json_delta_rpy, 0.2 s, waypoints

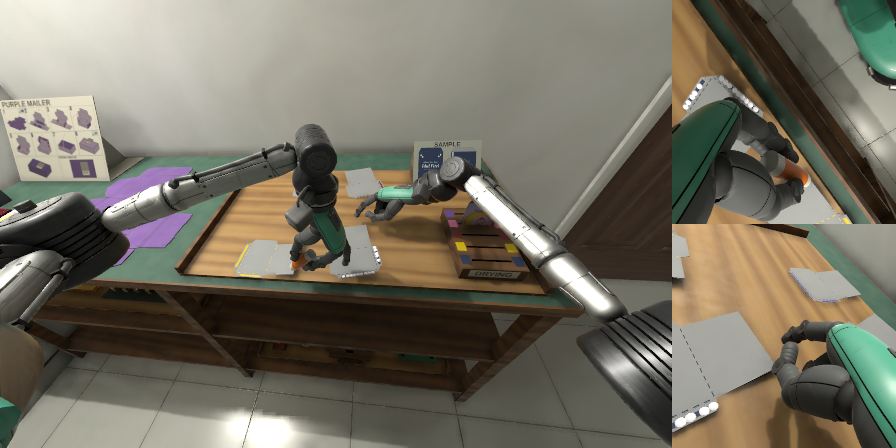R 636 89 785, -17 26 -95, 48 86 15, 0, tips 33 78 94, 29 110 121, 6 40 64, -10 37 58, -22 38 54. L 446 203 844, -13 64 -76, -14 74 65, 12, tips 16 -32 124, 21 -59 127, 4 -58 126, -20 -135 106, -20 -37 55. Base. Head 18 29. Camera 190 28 1204, 69 27 -67, 30 -95 -7

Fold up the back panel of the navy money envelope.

{"right": {"position": {"x": -3.6, "y": -1.0, "z": -13.4}, "rotation": {"roll": 0.0, "pitch": -0.2, "yaw": -0.8}, "thumb": {"thumb_x": -0.1, "thumb_y": 0.3, "thumb_z": 0.3}, "index": {"index_x": 0.0, "index_y": 0.2, "index_z": -0.1}, "middle": {"middle_x": 0.0, "middle_y": 0.1, "middle_z": 0.0}, "ring": {"ring_x": -0.1, "ring_y": 0.1, "ring_z": 0.6}, "little": {"little_x": 0.2, "little_y": 0.1, "little_z": -0.1}}, "left": {"position": {"x": 0.0, "y": -13.8, "z": -17.3}, "rotation": {"roll": 1.6, "pitch": -6.8, "yaw": -0.1}, "grip": 0.00, "thumb": {"thumb_x": 1.0, "thumb_y": -11.4, "thumb_z": -3.2}, "index": {"index_x": -0.6, "index_y": 8.4, "index_z": -3.0}, "middle": {"middle_x": 0.1, "middle_y": 4.7, "middle_z": -2.4}, "ring": {"ring_x": -0.1, "ring_y": -0.1, "ring_z": -0.1}, "little": {"little_x": 0.3, "little_y": 0.6, "little_z": 0.6}}, "base": {"forward": 0.0, "left": 0.3, "turn_left": 0.0}, "head": {"pan": -0.6, "tilt": 0.1}}
